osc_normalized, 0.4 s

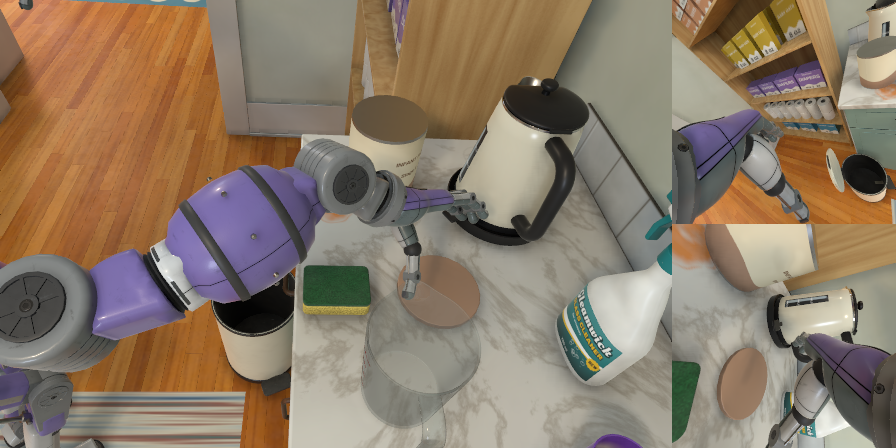R 625 -645 965, 6 -64 -77, 100 9 0, 96, tips 11 -32 109, 22 133 105, 3 131 108, -13 133 104. L 484 -29 1151, 0 0 -100, -100 0 0, 96, tips 15 12 123, 21 -106 124, 4 -106 125, -13 -107 122. Camera 253 -762 1448, 50 41 -76, 69 -72 6

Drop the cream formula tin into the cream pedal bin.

[0.077, 0.151, 0.493, 0.042, 0.001, 0.045, -1.00, 0.004, -0.005, -0.007, -0.001, -0.010, 0.007, 0.000, 0.000, 0.000, 0.000, -0.006, 0.005, 0.000, 0.000, 0.000, 0.000, 0.000, 0.000, -1.00, 0.000, 0.000, 0.000, 0.000, 0.000, 0.000, 0.000, 0.000, 0.000, 0.000, 0.000, 0.000]
